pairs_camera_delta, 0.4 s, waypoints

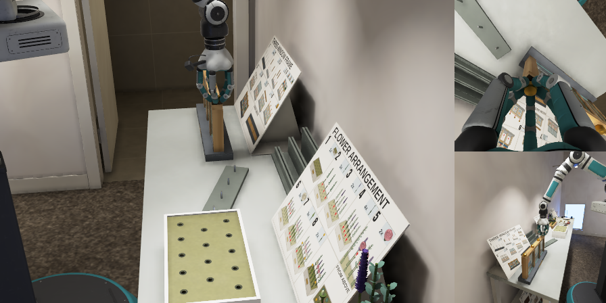R -31 -162 1608, 2 89 45, 18 -45 87, 19, tips 0 -17 146, 17 -5 147, 10 15 147, -10 15 146, -17 -5 147. Base. Camera 784, -2 -89 -45

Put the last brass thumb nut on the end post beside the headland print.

position x=+0 y=-1 z=+0 rotation rx=+1.0 ry=+44.5 rz=+22.5 grip=-15 thumb thumb_x=+0 thumb_y=+11 thumb_z=-5 index index_x=-15 index_y=+4 index_z=-8 middle middle_x=-10 middle_y=-15 middle_z=-9 ring ring_x=+7 ring_y=-13 ring_z=-8 little little_x=+16 little_y=+5 little_z=-9 | base forward=-1 left=+0 turn_left=+0.0
